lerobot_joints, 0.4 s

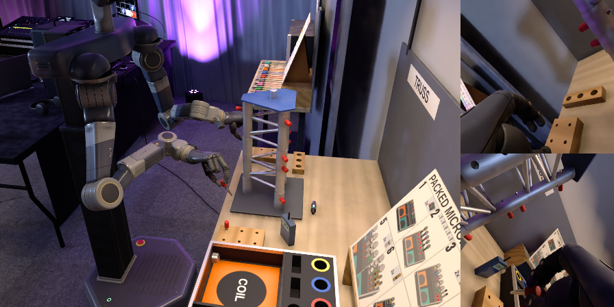R joints 67 35 -128 115 -53 -89 65, 452 -182 174, 55 -47 -69, 79 4 61, 7, tips 15 34 124, 24 56 126, 6 57 125, -10 42 57, -22 41 51. L joints 43 16 -82 110 -44 -94 66, 472 187 165, 31 28 -91, -74 -53 -42, 27, tips 15 -26 124, 23 -68 125, 6 -68 125, -10 -40 66, -22 -39 59. Torso joints 608. Base. Camera 671 -1190 861, -16 86 -49, 98 18 -2
{"right_j1.pos": 66.5, "right_j2.pos": 34.7, "right_j3.pos": -127.9, "right_j4.pos": 114.8, "right_j5.pos": -52.5, "right_j6.pos": -89.1, "right_j7.pos": 64.6, "right_grip.pos": 8, "right_thumb_x.pos": 14.8, "right_thumb_y.pos": 34.0, "right_thumb_z.pos": 124.2, "right_index_x.pos": 24.1, "right_index_y.pos": 55.7, "right_index_z.pos": 125.6, "right_middle_x.pos": 5.8, "right_middle_y.pos": 57.4, "right_middle_z.pos": 125.2, "right_ring_x.pos": -10.1, "right_ring_y.pos": 42.3, "right_ring_z.pos": 56.5, "right_little_x.pos": -21.7, "right_little_y.pos": 41.2, "right_little_z.pos": 51.5, "left_j1.pos": 42.8, "left_j2.pos": 16.2, "left_j3.pos": -82.1, "left_j4.pos": 109.9, "left_j5.pos": -44.2, "left_j6.pos": -94.4, "left_j7.pos": 65.6, "left_grip.pos": 29, "left_thumb_x.pos": 14.9, "left_thumb_y.pos": -25.8, "left_thumb_z.pos": 124.3, "left_index_x.pos": 23.2, "left_index_y.pos": -68.3, "left_index_z.pos": 125.1, "left_middle_x.pos": 6.0, "left_middle_y.pos": -68.2, "left_middle_z.pos": 124.9, "left_ring_x.pos": -9.7, "left_ring_y.pos": -39.9, "left_ring_z.pos": 65.8, "left_little_x.pos": -21.6, "left_little_y.pos": -39.2, "left_little_z.pos": 59.5, "t1.pos": 608.4, "forward.pos": 0.0, "left.pos": 0.0, "turn_left.pos": 0.0}

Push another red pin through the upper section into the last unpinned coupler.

{"right_j1.pos": 58.0, "right_j2.pos": 32.4, "right_j3.pos": -134.1, "right_j4.pos": 107.6, "right_j5.pos": -72.4, "right_j6.pos": -93.9, "right_j7.pos": 71.9, "right_grip.pos": 0, "right_thumb_x.pos": 14.9, "right_thumb_y.pos": 41.9, "right_thumb_z.pos": 122.2, "right_index_x.pos": 23.1, "right_index_y.pos": 51.6, "right_index_z.pos": 124.3, "right_middle_x.pos": 5.7, "right_middle_y.pos": 53.9, "right_middle_z.pos": 123.8, "right_ring_x.pos": -10.1, "right_ring_y.pos": 43.0, "right_ring_z.pos": 55.7, "right_little_x.pos": -21.0, "right_little_y.pos": 40.5, "right_little_z.pos": 52.3, "left_j1.pos": 37.6, "left_j2.pos": 23.1, "left_j3.pos": -66.8, "left_j4.pos": 101.7, "left_j5.pos": -24.9, "left_j6.pos": -99.8, "left_j7.pos": 61.2, "left_grip.pos": 29, "left_thumb_x.pos": 15.0, "left_thumb_y.pos": -25.0, "left_thumb_z.pos": 124.6, "left_index_x.pos": 23.8, "left_index_y.pos": -69.2, "left_index_z.pos": 125.1, "left_middle_x.pos": 6.0, "left_middle_y.pos": -68.2, "left_middle_z.pos": 124.9, "left_ring_x.pos": -9.7, "left_ring_y.pos": -39.8, "left_ring_z.pos": 65.8, "left_little_x.pos": -20.8, "left_little_y.pos": -38.7, "left_little_z.pos": 59.6, "t1.pos": 608.4, "forward.pos": 0.2, "left.pos": 0.0, "turn_left.pos": 0.0}
